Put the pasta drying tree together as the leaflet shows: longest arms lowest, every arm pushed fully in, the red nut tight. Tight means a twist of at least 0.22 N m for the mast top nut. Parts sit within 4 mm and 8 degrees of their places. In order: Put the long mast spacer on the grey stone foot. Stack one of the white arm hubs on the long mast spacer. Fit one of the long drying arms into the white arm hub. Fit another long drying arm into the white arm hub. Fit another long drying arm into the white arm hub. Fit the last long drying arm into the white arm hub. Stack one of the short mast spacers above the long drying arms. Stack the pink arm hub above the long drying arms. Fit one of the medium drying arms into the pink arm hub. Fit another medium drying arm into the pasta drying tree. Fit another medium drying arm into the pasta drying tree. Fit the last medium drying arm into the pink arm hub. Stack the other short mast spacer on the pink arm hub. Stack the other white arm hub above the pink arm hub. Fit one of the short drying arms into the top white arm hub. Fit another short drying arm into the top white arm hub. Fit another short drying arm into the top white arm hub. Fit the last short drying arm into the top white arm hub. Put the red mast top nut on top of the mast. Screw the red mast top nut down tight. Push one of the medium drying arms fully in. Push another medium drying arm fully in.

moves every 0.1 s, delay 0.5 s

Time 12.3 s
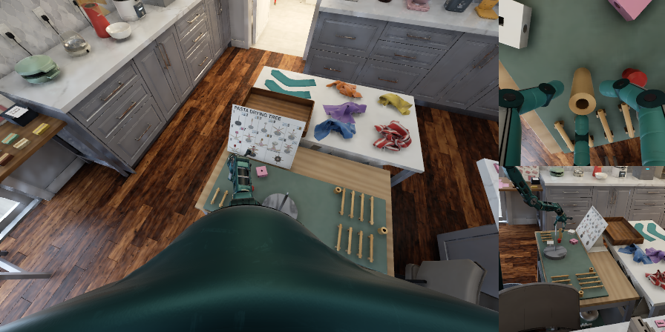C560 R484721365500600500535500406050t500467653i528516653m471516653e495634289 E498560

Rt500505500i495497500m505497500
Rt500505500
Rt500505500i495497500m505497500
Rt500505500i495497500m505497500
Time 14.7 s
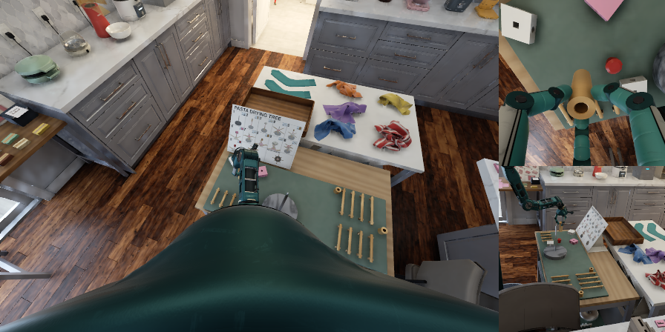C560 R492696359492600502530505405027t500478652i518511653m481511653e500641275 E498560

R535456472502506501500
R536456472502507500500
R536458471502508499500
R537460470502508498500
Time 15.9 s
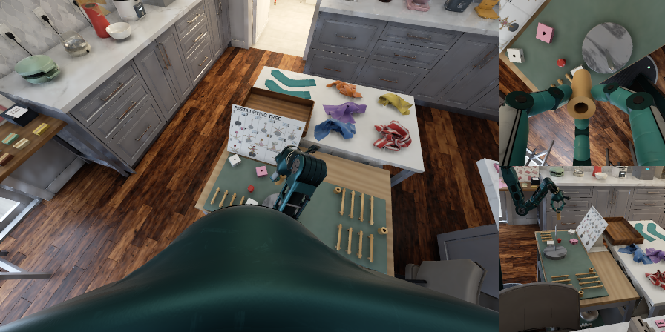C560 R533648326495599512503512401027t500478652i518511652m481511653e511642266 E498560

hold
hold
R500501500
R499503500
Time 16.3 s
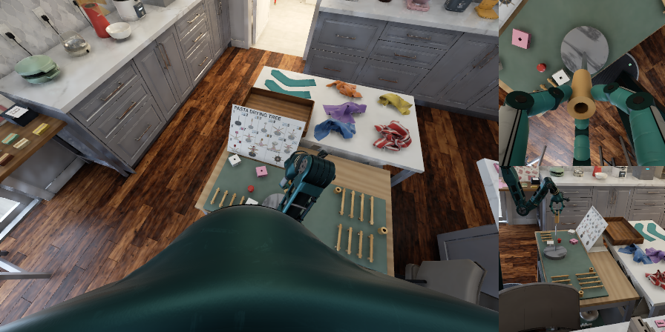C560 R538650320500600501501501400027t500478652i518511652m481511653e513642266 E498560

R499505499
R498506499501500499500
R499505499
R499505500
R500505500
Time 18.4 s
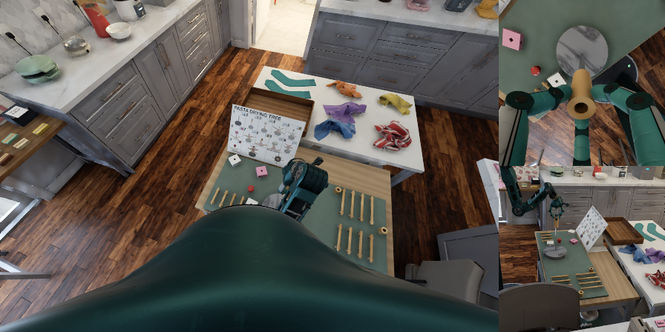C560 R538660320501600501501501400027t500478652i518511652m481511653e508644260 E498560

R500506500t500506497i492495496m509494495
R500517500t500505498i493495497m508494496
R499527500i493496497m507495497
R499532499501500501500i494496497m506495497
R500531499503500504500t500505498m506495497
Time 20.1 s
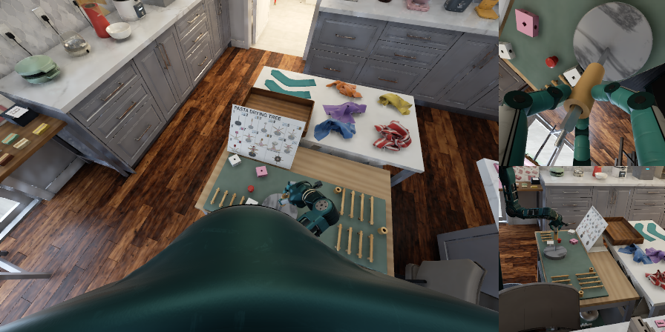C560 R539687320464590523497523403029t500476652i519511652m481511653e505645251 E498560

R498533501i494495498m506495497
R498529501i494495498m506495497
R498523500i494495498m506495497
R498517501i494495498m506495497
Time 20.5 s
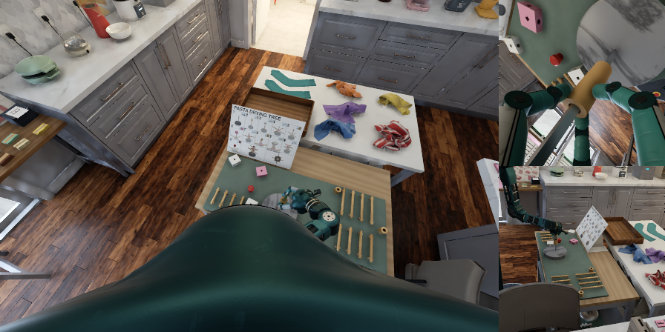C560 R539700320453583529494530405031t500476653i520512653m480511653e509645253 E498560

R498512501i494495498m506495497
R498507501i494495498m506495497
R497505500i494495499m507494497
Ri495495499m507494497
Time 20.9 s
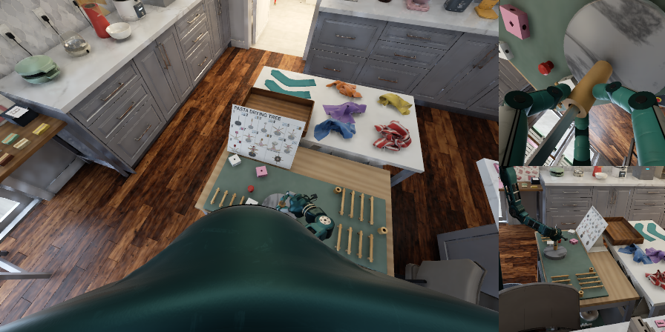C560 R539712320453583530493530405031t500476653i521512653m480511653e512644255 E498560

Ri495495499m507494497
Ri495495498m507494496
R498502500t500503499i497498499m504497498
R500500500t500499500i499500500m500500501
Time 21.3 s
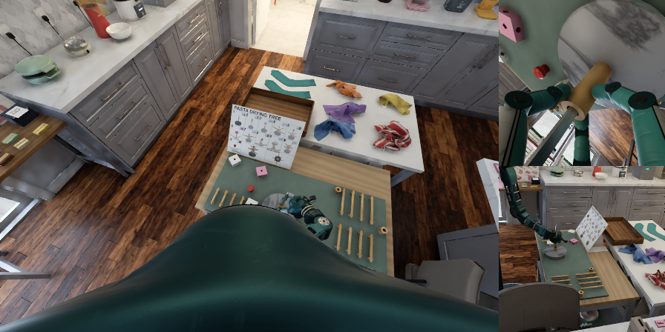C560 R539714320453583530493531405031t500476653i520512652m480512653e514644256 E498560

R501499500500500500500i501500500m499500500
R501498500t500498500i502501500m499501500
R503494498t500498500i503502500m498501499
R507487495t500497500i503502500m498501500
R513476491t500493499i507504500m493504499
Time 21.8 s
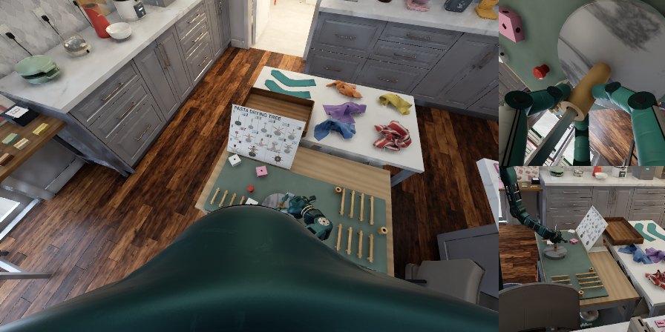C560 R539714320453583530493531405032t500475653i520512653m479512653e514644256 E498560

R519466487t500488499i511506500m489506499
R520461489497497496500t500485500i514508500m486508500
R516460497493491490500t500486500i514508500m486508500
R506462506491484484500
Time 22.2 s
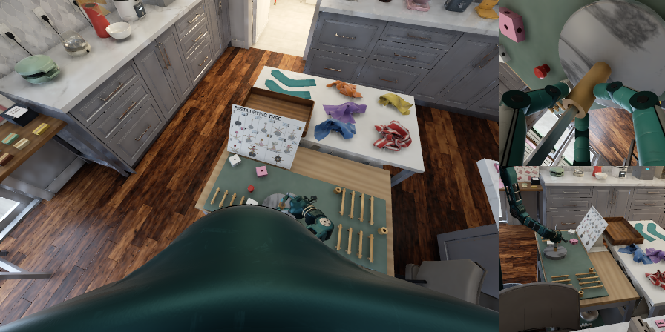C560 R541712319453583530493531405037t500472653i523513653m477513653e513644255 E498560

R495466513492479482500
R485472515494475482500
R477478514496472484500
R474485512497471485500
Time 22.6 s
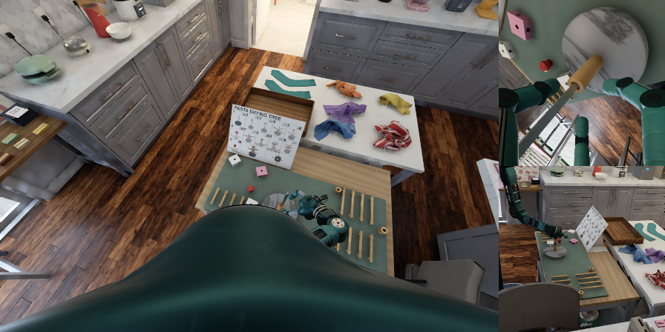C560 R548697315457587525500527404068t500457653i536521653m464521653e514644255 E498560

R473491513499470486500
R472498515501470488500
R468506517502470491500
R464517517502470494500
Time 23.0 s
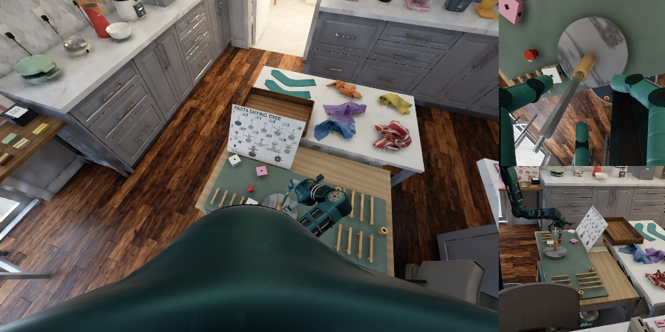C560 R544685319476597505538514408078t500453652i541524653m459524653e514643259 E498560

R462528516501471496500
R462538512500474498500
R463544509500476500500
R466548505500477501500
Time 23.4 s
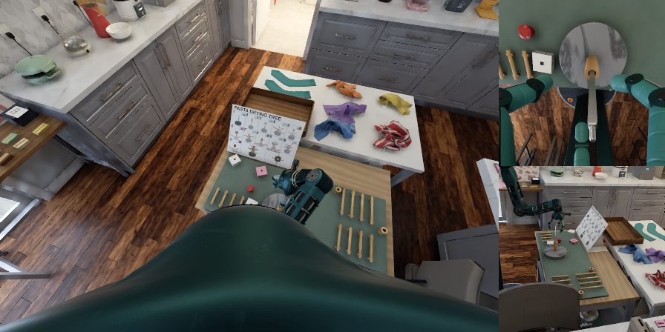C560 R532684325494600499574503433079t500453652i541524653m459524653e511643263 E498560

R469549503501478501500
R474545501501481500500
R479538500502484500500
R485529500502487500500
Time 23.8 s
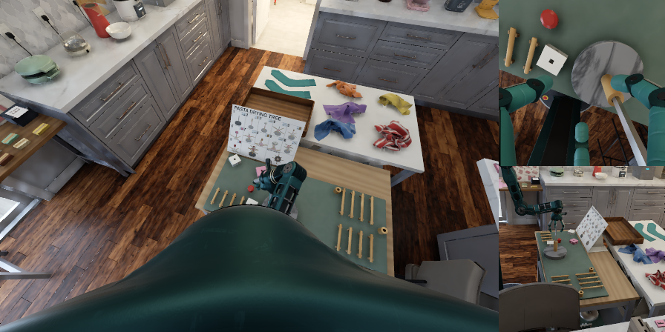C560 R517698330499600498594500466079t500453652i541524653m459524653e507643266 E498560

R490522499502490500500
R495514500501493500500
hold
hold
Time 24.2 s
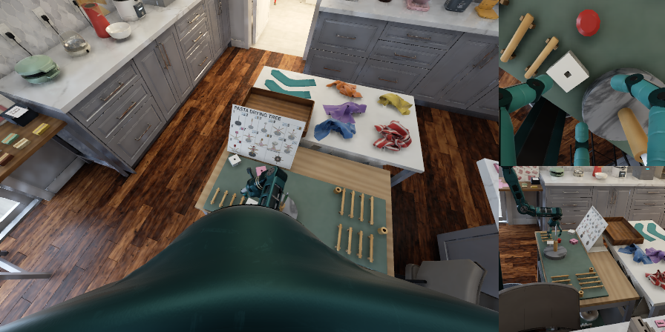C560 R506717331500600498600500494079t500453652i541524653m459524653e506642270 E498560

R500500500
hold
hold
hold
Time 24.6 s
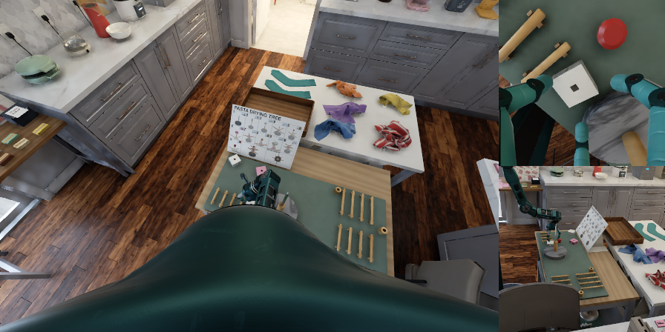C560 R503724331500600500600500505079t500453652i541524653m459524653e505641273 E498560

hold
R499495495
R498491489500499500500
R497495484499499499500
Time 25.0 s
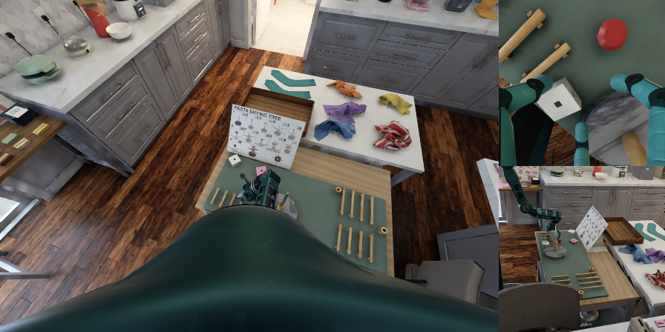C560 R503724331500600500600500505079t500453652i541524653m459524653e505641273 E498560

R496502483499499498500
R497506488500501499500
R499506493502502501500
R500504498
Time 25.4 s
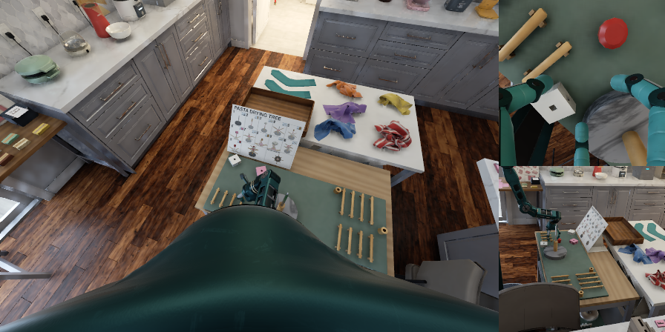C560 R503722329500600500600500505079t500453652i541524653m459524653e505642270 E498560

R500502499500501501500
hold
hold
R499495498499499498500
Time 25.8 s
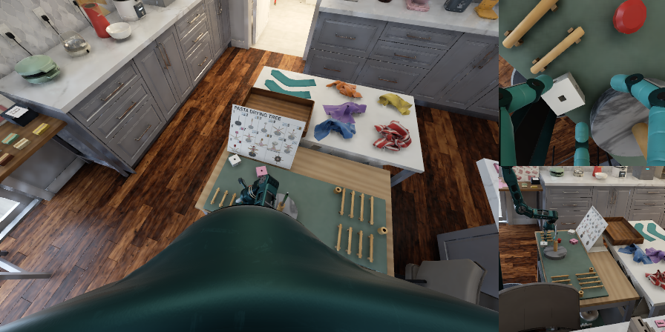C560 R502723324501600500600499504079t500453652i541524653m459524653e503644265 E498560

R498492495499498497500
R497494488500499499500
R497499483500501501500
R497504484500502502500
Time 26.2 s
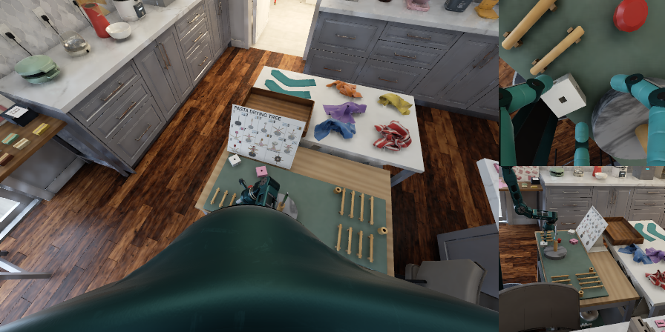C560 R502724324500600500600500503079t500453652i541524653m459524653e503644264 E498560

R498507489501502502500
R499506495
hold
hold
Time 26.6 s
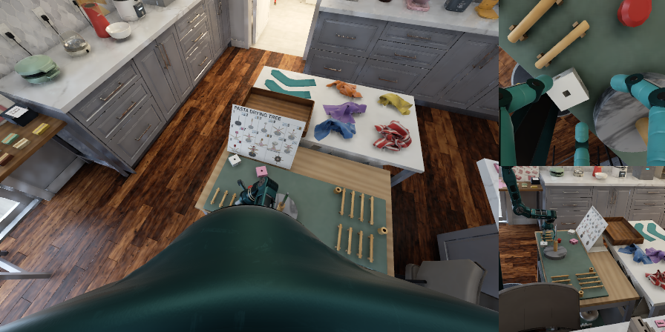C560 R501722320502600500600498504079t500453652i541524653m459524653e502645259 E498560

hold
R500508500
R500516500499501500500
R499521500
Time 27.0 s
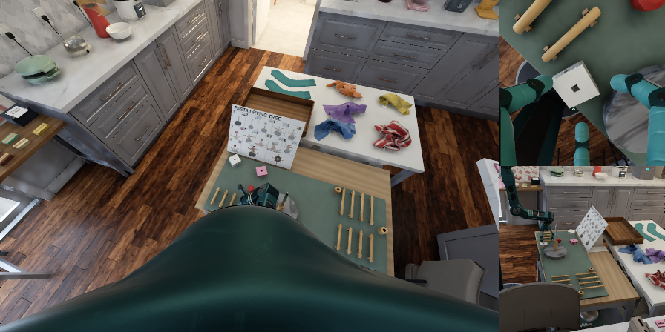C560 R500724317500600500600500503079t500453652i541524653m459524653e501645257 E498560

R499521501
R500517500
R500513499
R500507500
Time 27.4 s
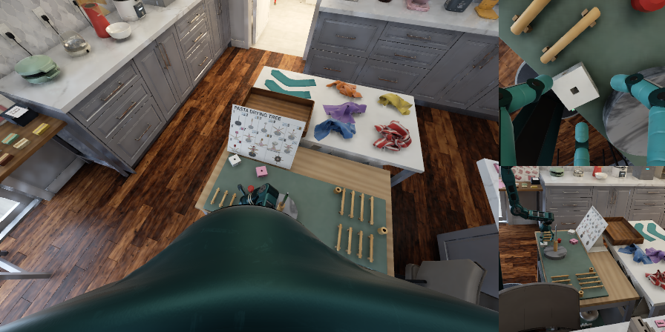C560 R500727317500600500600500502079t500453652i541524653m459524653e502645258 E498560

R500502500
hold
hold
Rt500503500i498499500m503499500
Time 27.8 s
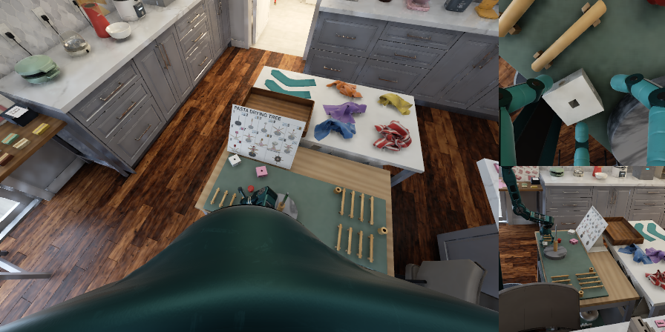C560 R500734317500600499600500502079t500453652i541524653m459524653e503644262 E498560

Rt500505500i496497500m504497500
Rt500505500
Rt500505500i496497500m505497500
Rt500505500i495497500m505497500
Rt500505500m505497500
Rt500500499i495497500m500500499
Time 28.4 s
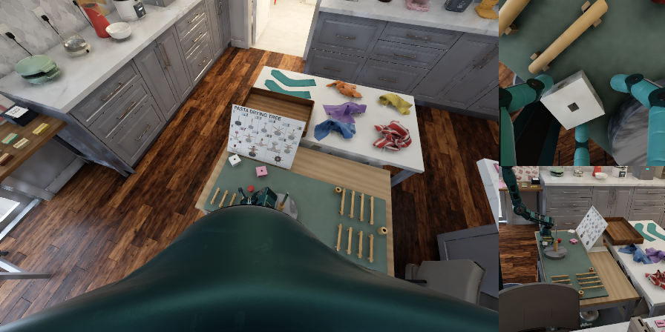C560 R500735317500600500600500502077t500454653i541523653m460523653e503644262 E498560

Rt500499500i495497500
Ri495497500
Ri495497500
Ri495497500
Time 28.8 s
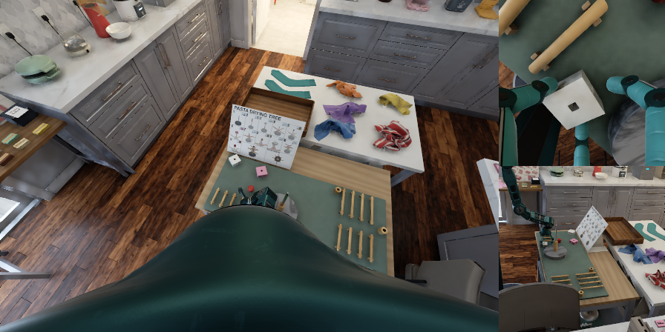C560 R500735317500600500600500502066t500459653i535520653m464521653e503644262 E498560

Ri495497500
Ri495497500m500500501
Ri495497500
Ri495497500
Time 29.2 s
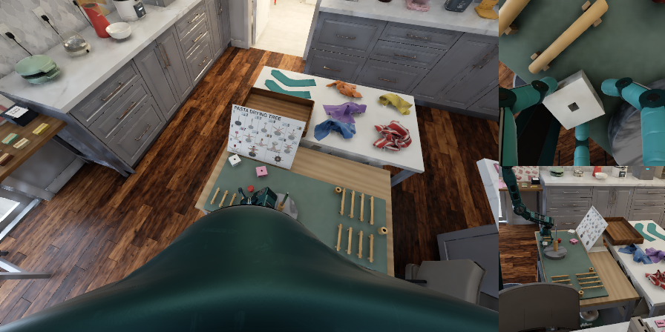C560 R500735317500600500600500502063t500458653i530517653m463521652e503644262 E498560

Ri495497500
Ri495497500
Rt500503499i497498498m503498499
Rt500507499i494497497m508495498
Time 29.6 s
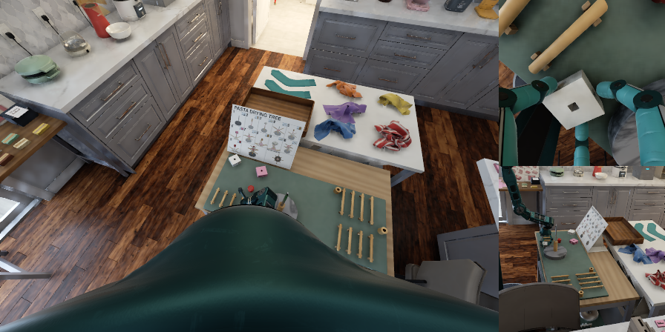C560 R500735317500600500600500502059t500458653i524514653m463522652e503644262 E498560

Rt500510498i491495495m512493497
R500498500i491495495m512493497
R500490500
R501479500500501499500i493496497
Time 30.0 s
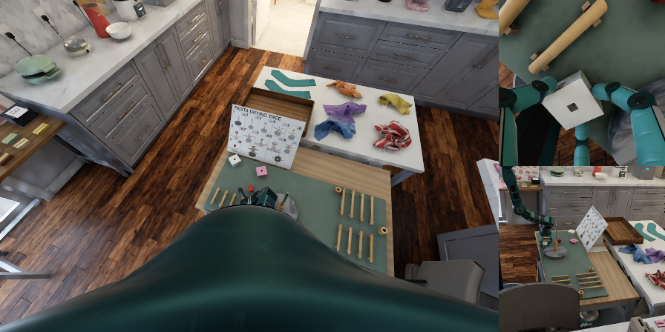C560 R500735317500600500600500502055t500458653i519511653m462522653e503644262 E498560

R502467502499505497500i495497498
R504459503498509496500t500509497i498499499
R509449506498514497500
R514444507498519499500
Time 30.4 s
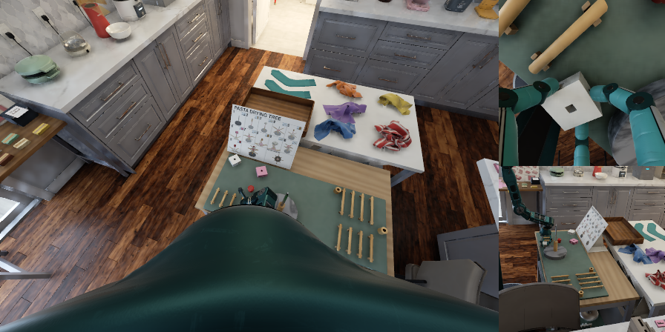C560 R500734317500600499600500502050t500460652i516510651m465520652e503644261 E498560

R518440509499520501500
R520440508499520501500
R523439508501519501500
R524440507502519501500
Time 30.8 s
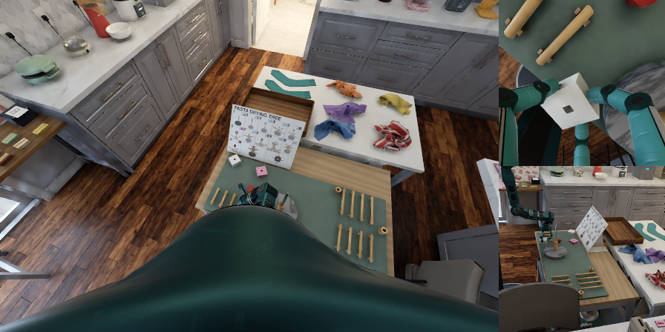C560 R501720318504600498600496493048t500460652i514508650m465520652e501645255 E498560

R526441506504520500500t500509498i498498500m511492497
R529443505504521499500m511492497
R532447502504523499500m511492497
R535454498504526499500m510492497
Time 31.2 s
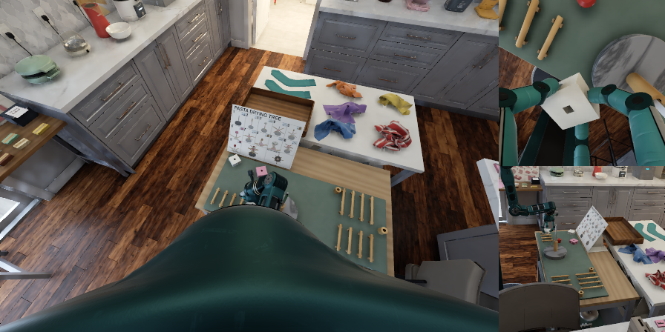C560 R508695321502600496594497466048t500460652i515508650m465520652e502645256 E498560

R538465495503529499500m510492497
R540476493501530499500m510492497
R535492493499528501500m510492497
R528506494497525502500m510491497
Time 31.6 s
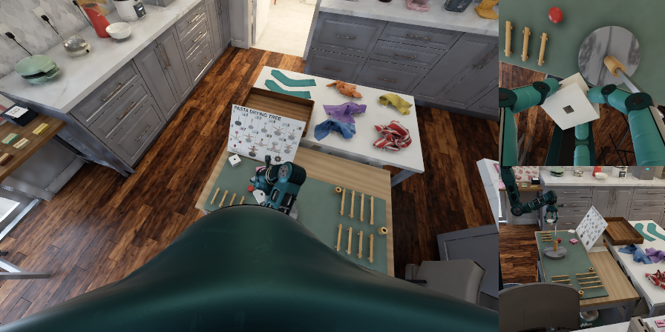C560 R520671323502600502580500440049t500460652i515509651m465520652e507644261 E498560

R518515496497518503500m510491497
R510516498498512502500m510491497
R504510499499506501500m510491497
Rm510491497
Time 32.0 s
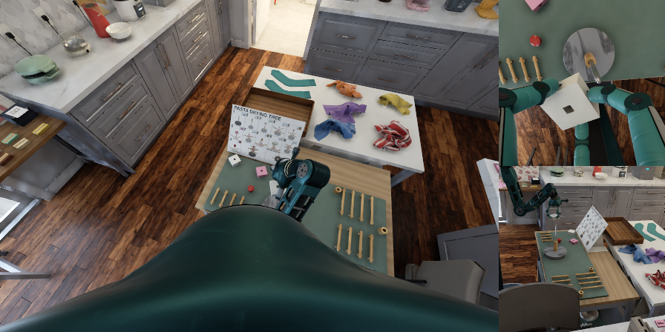C560 R533659322503600504554502416049t500460652i515509651m465520652e511643263 E498560

Ri498499499m510491497
Rm510491497
R500501500m510491497
R500502499500500502500m510491497
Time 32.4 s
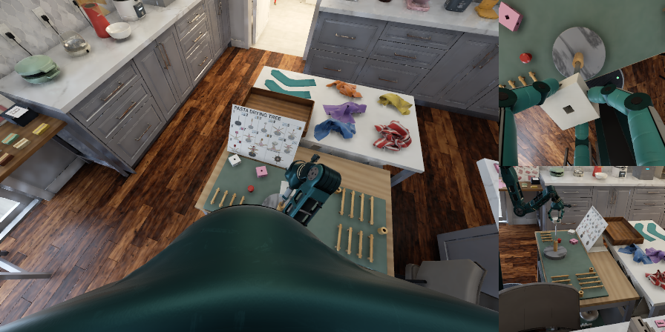C560 R542663320500600500528500404049t500460652i515509651m465520652e511643261 E498560

R501504499500500503500m510490497
R502504499501499504500m510490497
R503505499501499505500m510490496
R502505499m510490496
R501505500500500502500m509490497
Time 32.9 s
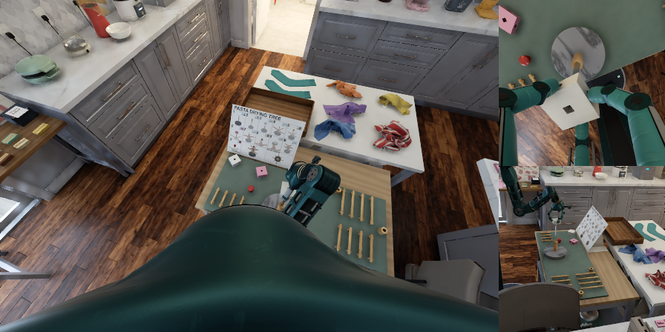C560 R542664319500600500527500404049t500460652i515509651m465520652e511643261 E498560

R500505500i499499499m509491497
R500505500m509490497
R500506500m509490497
R500506500m509490497
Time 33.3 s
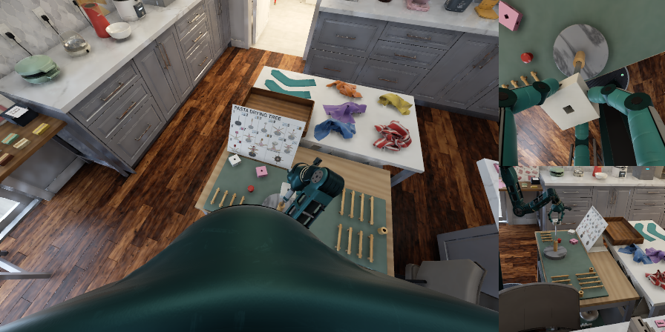C560 R543666319493600501528503404048t500460652i515509651m465520652e513643261 E498560

R500506500m509490497
R500505500m509490497
R500505500i499499500m509490497
R500505500i499499500m509490497
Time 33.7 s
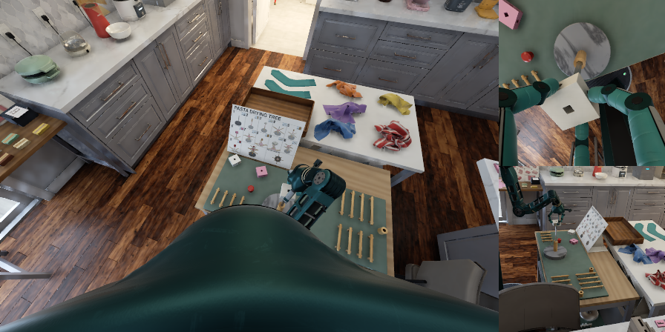C560 R543668319492600501528503404049t500460652i515509651m465520652e512643260 E498560

R500506500i499499500m509490497
R500506500500499501500m509490497
R500505500i499499499m509490497
R500504500500499500500i499499499m509490497
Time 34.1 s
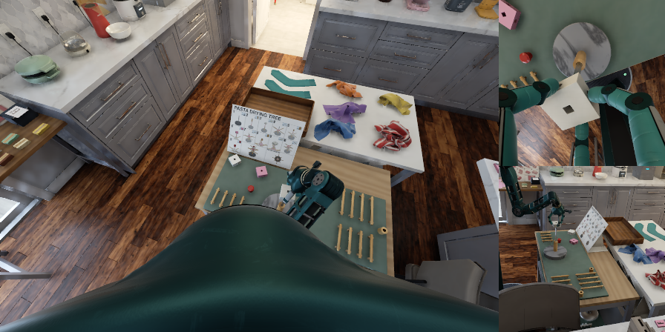C560 R543671319492600501528503404049t500460652i515509650m465520652e511644259 E498560

R500503500i499499499m509490497
Ri499499500m509490497
Ri499499500m509490497
Ri499499500m509490497
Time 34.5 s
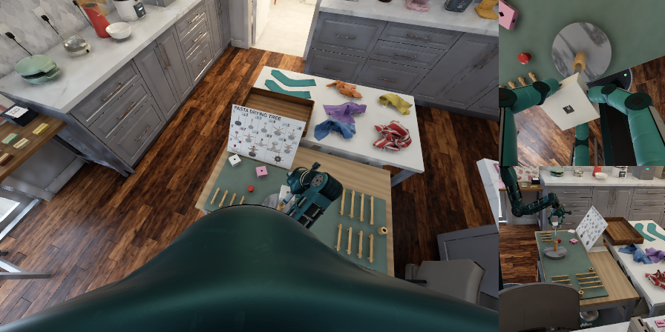C560 R543673319492600501529503404049t500460652i515509651m465520652e511644259 E498560

R500502500m508490497
R500511500501499501500t500508499i500499500m507491498
R500521500501499502500t500507499m507492498
R501526499502499507500m506492499
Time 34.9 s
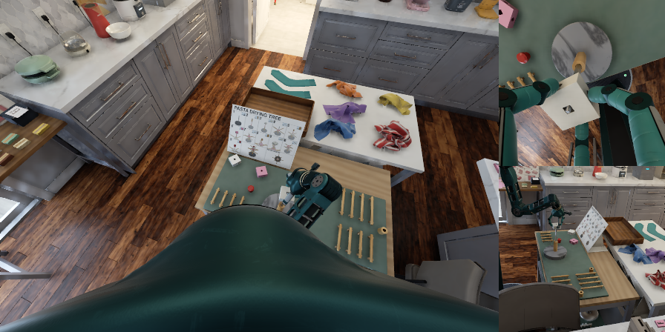C560 R543674319492600501529503404049t500460652i515509651m465520652e511644259 E498560

R503526499503499513500t500506499i501500500m506493499
R504524499504500517500i501500500m506493499
R504524499505500519500i497498498m506494499
R504525499504500517500m506494498
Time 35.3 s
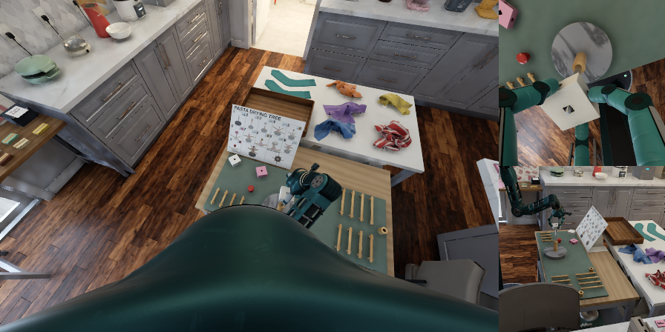C560 R543677319491600501530504405049t500460652i515509651m465520652e510644258 E498560

R503527499503500513500m507494498
R502529500502500507500i501501501m506493498
R501530500m506493498
R500527500m506493498
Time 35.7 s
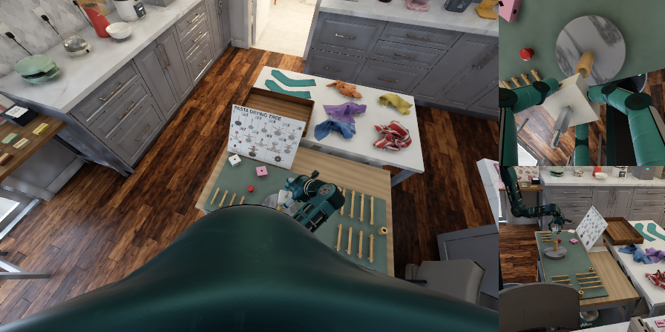C560 R543688319472596505529514405050t500460652i516509651m465520652e514643259 E498560

R500521499m506493498
R501514500t500506499m505494499
R501509500m505494499
R501505500500500500500m505494499
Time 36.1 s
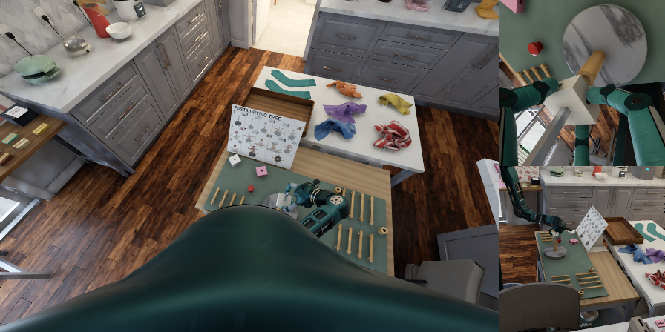C560 R543699319457590509526522406049t500460652i514508650m464521652e519642261 E498560

Ri499500499m506493498
Rt500506498i498499498m506494498
R499500500m506494498
Rt500504499i500500501m504495499
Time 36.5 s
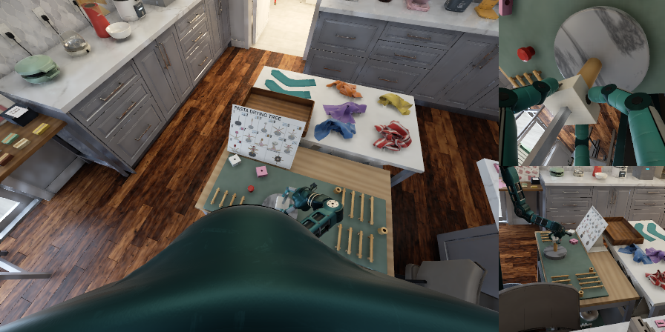C560 R544707319457590509526522406050t500460652i516509651m464521652e520641261 E498560

R500499500t500501500i500500501m501498500
Rt500499500i501500500m499500500
R501499500t500498500i501501500m499501500
R501497500t500498500i502501500m498501500
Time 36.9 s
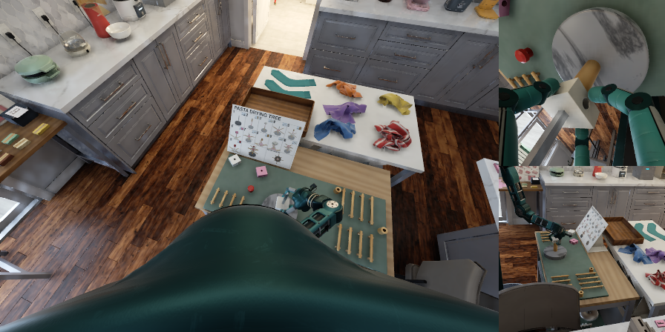C560 R544708319457590509526522406048t500461652i515509650m465520652e521641261 E498560

R504490499t500498500i503502500m498501500
R509481498t500495500i507504501m495503500
R515469497t500492500i516509501m492505500
R518461496500499499500t500494500i520511501m494503500
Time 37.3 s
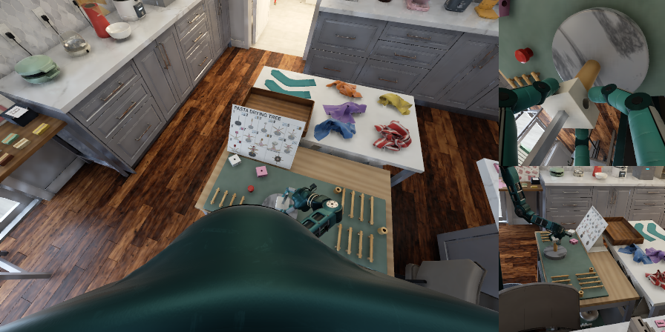C560 R544708319457590509526522406050t500459652i515509651m464521652e521641262 E498560

R510460499499495493500t500498500i517510501m498501500
R498464504500490487500t500502500m502499500
R479473507502482485500t500503500m503498500
R466481509504476486500m503498500
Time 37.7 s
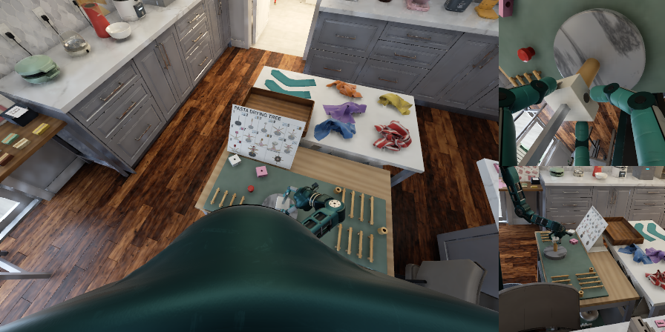C560 R545704319457590509526522406056t500457652i519511651m462522652e521641261 E498560

R461488512507473488500
R462492515510473490500
R459498518511475494500
R454503519511478498500
